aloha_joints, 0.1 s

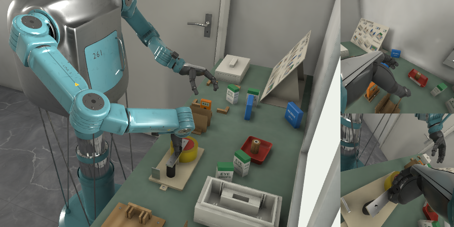R joints 64 22 -86 69 104 -61 -77, 436 -55 88, 1 -1 -100, -36 93 -1, 31, tips 15 23 125, 25 65 124, 6 72 126. L joints 2 47 -36 130 -19 -64 134, 441 222 194, 65 -50 -57, -61 -79 0, 79, tips 15 0 125, 21 -94 126, 4 -94 126. Torso joints 425. Base. Camera 774 -898 846, -33 76 -56, 91 41 2
[0.035, 0.822, -0.623, 2.272, -0.339, -1.109, 2.345, 0.83, 0.015, 0.000, 0.125, 0.021, -0.094, 0.126, 0.004, -0.094, 0.126, 1.122, 0.389, -1.500, 1.207, 1.818, -1.062, -1.341, 0.32, 0.015, 0.023, 0.125, 0.025, 0.065, 0.124, 0.006, 0.072, 0.126, 0.425, 0.000, 0.000, 0.000]

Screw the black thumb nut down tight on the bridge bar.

[0.031, 0.823, -0.623, 2.275, -0.343, -1.109, 2.347, 0.83, 0.015, 0.000, 0.125, 0.021, -0.094, 0.126, 0.004, -0.094, 0.126, 1.162, 0.191, -1.500, 0.894, 1.871, -1.390, -1.814, 0.33, 0.015, 0.023, 0.125, 0.024, 0.068, 0.125, 0.006, 0.072, 0.126, 0.426, 0.000, 0.000, 0.000]
